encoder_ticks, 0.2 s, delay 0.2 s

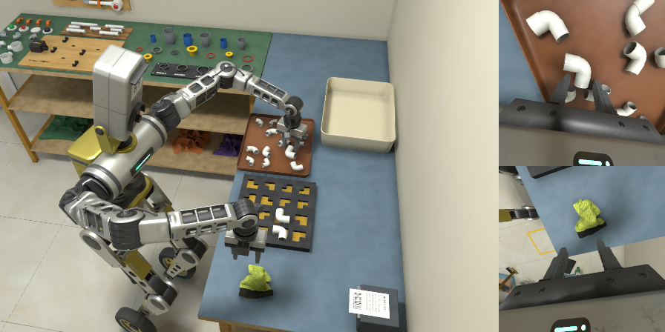R joints 118 17 -119 69 -58 83 -62, 533 -109 184, 0 0 -100, 97 26 0, 55. L joints 106 76 -120 80 -83 77 -91, 422 514 37, 0 0 -100, -100 6 0, 42. Torso joints 360. Base. Camera 855 -704 1292, -31 61 -73, 90 44 -2
3386,2241,695,2830,1389,2987,1341,55,3254,2908,686,2955,1102,2922,1009,42,360,0,0,2048

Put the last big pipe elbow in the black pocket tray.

3385,2241,695,2829,1389,2987,1341,55,3239,2905,684,2953,1103,2904,1009,42,360,0,0,2048
